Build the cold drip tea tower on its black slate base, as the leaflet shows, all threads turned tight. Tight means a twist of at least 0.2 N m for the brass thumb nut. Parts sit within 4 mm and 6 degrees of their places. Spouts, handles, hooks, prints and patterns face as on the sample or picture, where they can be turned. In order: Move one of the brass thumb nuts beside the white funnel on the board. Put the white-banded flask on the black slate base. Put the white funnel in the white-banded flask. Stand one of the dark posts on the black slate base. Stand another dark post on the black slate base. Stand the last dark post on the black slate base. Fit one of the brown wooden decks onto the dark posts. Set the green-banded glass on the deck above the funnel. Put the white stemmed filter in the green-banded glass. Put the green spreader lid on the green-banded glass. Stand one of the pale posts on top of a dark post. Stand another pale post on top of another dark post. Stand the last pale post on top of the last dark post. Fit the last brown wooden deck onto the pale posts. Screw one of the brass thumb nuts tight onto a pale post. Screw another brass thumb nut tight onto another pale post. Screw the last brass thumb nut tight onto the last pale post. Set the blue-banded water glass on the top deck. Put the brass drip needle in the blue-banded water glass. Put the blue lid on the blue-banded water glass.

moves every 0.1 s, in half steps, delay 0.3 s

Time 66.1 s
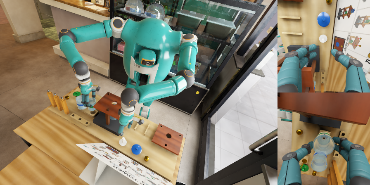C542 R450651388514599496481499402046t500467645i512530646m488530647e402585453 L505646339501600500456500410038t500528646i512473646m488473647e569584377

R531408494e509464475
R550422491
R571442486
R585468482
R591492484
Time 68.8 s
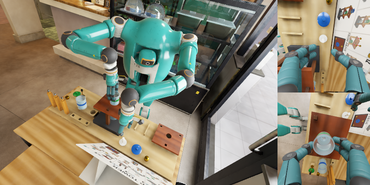C542 R486628381514599497482499402046t500467645i512530647m488530647e418579428 L505646339501600500457500410038t500528646i512473646m488473647e569584377

hold
Rt500507499i500494499m500494499 L500510500
Rt500500501i500499500m500499500 L500522500
Rt500498500i500502500m500502500 L500540500
R500498500t500497500i500503500m500503500 L500554500
R500490500t500497499i500504500m500504500 L500558500
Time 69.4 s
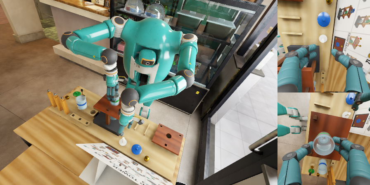C542 R486628381514599497482499402046t500467645i512530647m488530647e418580428 L505646339501600500457500410038t500528646i512473646m488473647e569584377

R500478500t500493500i500508500m500509500 L500554500
R500460500i500508500e499472497 L500538500
R495450502 L500524500
R479458514501498503500 L500510500
R461478526
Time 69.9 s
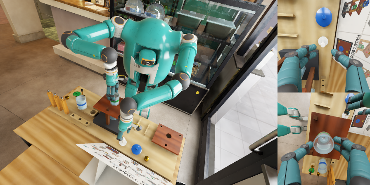C542 R486627381514599497482499402053t500463646i512534647m488534647e418578427 L505659339501600500456500410038t500528646i512473646m488473647e567590379

R440502538501500503500
R426522548503502504500
R422532551 L498500499
R422536551501500503500
R422536551500500504500
